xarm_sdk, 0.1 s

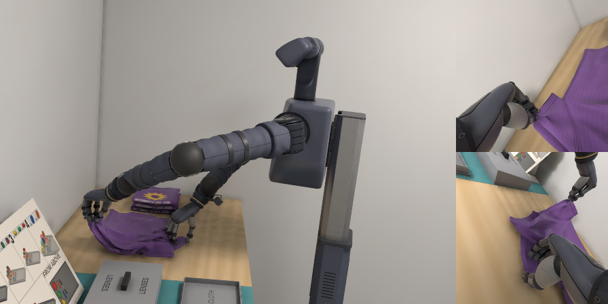R 418 56 816, 0 0 -100, 71 71 0, 31, tips 15 24 124, 21 70 125, 4 70 125, -12 70 122, -28 72 109. L 667 238 918, 26 -9 -96, -90 33 -28, 0, tips 12 -38 125, 18 -50 125, 3 -50 125, -12 -47 122, -27 -49 109. Base. Camera -98 1748 1536, 21 -95 -21, -97 -24 9
right.set_servo_cartesian([418.4, 55.9, 816.4, 179.9, 0.2, 134.9])
right.set_gripper_position(277)
right.move_thumb(14.8, 23.6, 124.5)
right.move_index(20.9, 69.9, 125.4)
right.move_middle(4.0, 69.9, 125.1)
right.move_ring(-12.4, 70.4, 121.8)
right.move_little(-27.9, 72.3, 109.1)
left.set_servo_cartesian([667.1, 237.8, 918.1, -163.9, 0.3, -110.3])
left.set_gripper_position(0)
left.move_thumb(11.9, -37.9, 125.1)
left.move_index(18.2, -50.2, 125.4)
left.move_middle(3.5, -49.5, 125.0)
left.move_ring(-12.3, -46.8, 121.6)
left.move_little(-27.2, -48.5, 109.1)
base.move(0.0, 0.0, 0.0)

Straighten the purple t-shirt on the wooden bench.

right.set_servo_cartesian([418.1, 55.1, 814.1, 179.9, 0.2, 134.8])
right.set_gripper_position(280)
right.move_thumb(15.1, 23.3, 124.8)
right.move_index(21.4, 70.4, 125.4)
right.move_middle(4.1, 70.0, 125.0)
right.move_ring(-12.4, 70.8, 122.0)
right.move_little(-27.8, 72.4, 109.0)
left.set_servo_cartesian([667.1, 237.9, 918.0, -163.9, 0.3, -110.3])
left.move_thumb(17.7, -62.8, 115.4)
left.move_index(19.2, -37.5, 120.7)
left.move_middle(4.2, -45.4, 123.2)
left.move_ring(-12.3, -47.1, 121.6)
left.move_little(-27.1, -49.3, 109.1)
